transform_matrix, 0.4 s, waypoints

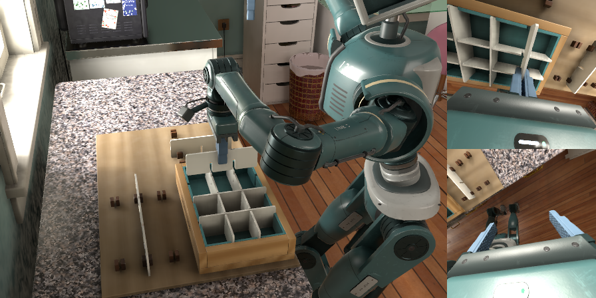R 360 -279 325, 0 0 -100, 6 -100 0, 110. L 392 193 127, 0 0 -100, 32 -95 0, 3. Base. Camera 286 1167 773, 9 -84 -54, -99 -11 0
right matrix: 0.998 0.059 0.004 0.360 0.059 -0.998 -0.001 -0.279 0.004 0.001 -1.000 0.325; gripper: 0.110
left matrix: 0.949 0.317 0.000 0.392 0.317 -0.949 -0.001 0.193 0.000 0.001 -1.000 0.127; gripper: 0.003
base: 0.000 0.000 0.000

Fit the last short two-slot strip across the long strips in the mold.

right matrix: 0.998 0.059 0.004 0.360 0.059 -0.998 -0.001 -0.280 0.004 0.001 -1.000 0.325
left matrix: 0.948 0.318 -0.007 0.391 0.318 -0.948 0.005 0.196 -0.005 -0.008 -1.000 0.125; gripper: 0.000
